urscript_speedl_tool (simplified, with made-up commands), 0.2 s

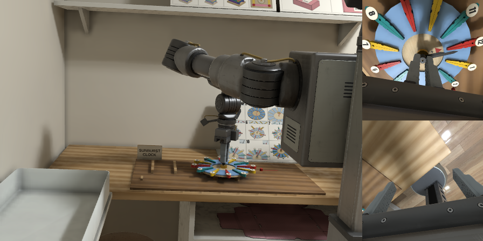R 731 230 1410, 0 100 0, 89 0 -45, 110. L 180 419 1488, 0 100 0, 45 0 89, 11. Camera 488, 1 19 98, 100 -5 0

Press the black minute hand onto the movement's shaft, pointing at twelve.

right: speedl(in_tool([0.000, 0.000, 0.000, 0.00, 0.00, 0.00]), a=5)
right: rq_move(0)
left: speedl(in_tool([0.000, 0.001, 0.006, 0.00, 0.00, 0.00]), a=5)
left: rq_move(240)
